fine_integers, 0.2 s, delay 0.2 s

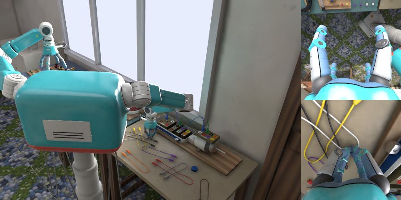R 383 -315 14, 0 0 -100, 18 -98 0, 4, tips 0 -7 125, 8 0 125, 0 10 125, -10 0 125. L 405 260 474, 1 0 -100, 0 -100 0, 126, tips 0 73 123, 73 0 123, 0 -73 123, -73 0 123. Base. Camera -930 -368 1046, 86 4 -50, 5 -100 2
38281,-31521,1433,-31252,-2895,-64,357,0,-698,12506,759,0,12518,0,998,12511,-1023,0,12503,40533,25967,47419,31406,-9,97,12610,0,7273,12312,7280,0,12308,0,-7278,12309,-7280,0,12308,0,0,0

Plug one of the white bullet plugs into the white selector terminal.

38158,-31530,894,-31222,-2901,-15,0,0,2275,10179,-3476,0,9041,0,-2929,9124,2817,0,9105,40641,25913,47400,31412,-8,69,12610,0,7273,12311,7280,0,12308,0,-7278,12309,-7280,0,12308,0,0,0
